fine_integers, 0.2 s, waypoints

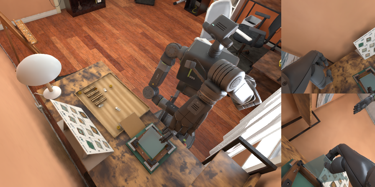R 456 0 145, 78 -37 -51, 56 4 83, 0, tips 15 39 124, 24 53 125, 7 51 125, -10 43 56, -22 42 51. L 581 35 620, 0 0 -100, -97 25 0, 6, tips 17 -32 106, 18 -62 108, 6 -43 74, -10 -41 66, -22 -39 59. Base. Camera 893 35 1145, -53 -27 -81, -56 82 8
45573,-29,14526,16380,13841,5035,0,1544,3943,12376,2391,5293,12502,655,5110,12526,-1050,4287,5621,-2203,4156,5075,58089,3538,62036,-19243,24810,30,574,1719,-3202,10606,1772,-6213,10841,649,-4338,7433,-968,-4055,6633,-2165,-3865,5928,0,0,0

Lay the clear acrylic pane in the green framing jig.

45236,467,11926,15852,13170,5392,0,1480,5991,11445,2130,4172,11993,540,4050,11873,-977,4230,5590,-2166,4158,5072,58069,3520,62045,-19297,24701,109,635,1676,-3204,10658,1738,-6178,10831,646,-4342,7447,-980,-4154,6631,-2147,-3858,5927,-14,-25,3
